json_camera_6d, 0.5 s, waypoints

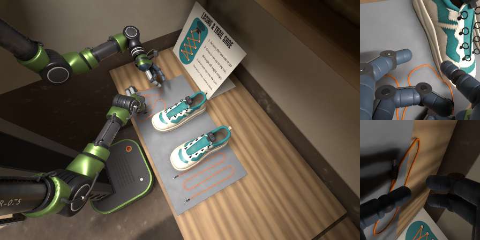R -231 -141 883, -22 -56 80, -51 -63 -58, 16, tips 0 -18 130, 12 15 131, -12 15 130. L -96 -190 824, 60 64 48, -10 66 -74, 15, tips 0 34 145, 12 -18 147, -12 21 97. Base. Camera 800, 0 -41 -91
{"right": {"position": [-0.231, -0.141, 0.883], "rotation": [-0.829, 0.540, 0.145, -0.512, -0.630, -0.583], "gripper": 0.016, "thumb": [0.000, -0.018, 0.130], "index": [0.012, 0.015, 0.131], "middle": [-0.012, 0.015, 0.130]}, "left": {"position": [-0.096, -0.190, 0.824], "rotation": [0.793, -0.398, -0.460, -0.101, 0.660, -0.745], "gripper": 0.015, "thumb": [0.000, 0.034, 0.145], "index": [0.012, -0.018, 0.147], "middle": [-0.012, 0.021, 0.097]}, "base": [0.000, 0.000, 0.000]}

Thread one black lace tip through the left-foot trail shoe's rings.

{"right": {"position": [-0.225, -0.130, 0.858], "rotation": [-0.641, 0.747, 0.175, -0.698, -0.474, -0.537], "gripper": 0.014, "thumb": [0.000, -0.017, 0.130], "index": [0.012, 0.015, 0.130], "middle": [-0.012, 0.015, 0.130]}, "left": {"position": [-0.096, -0.192, 0.820], "rotation": [0.786, -0.397, -0.474, -0.106, 0.669, -0.736], "gripper": 0.015, "thumb": [0.000, 0.034, 0.145], "index": [0.012, -0.017, 0.147], "middle": [-0.012, 0.021, 0.097]}, "base": [0.000, 0.000, 0.001]}
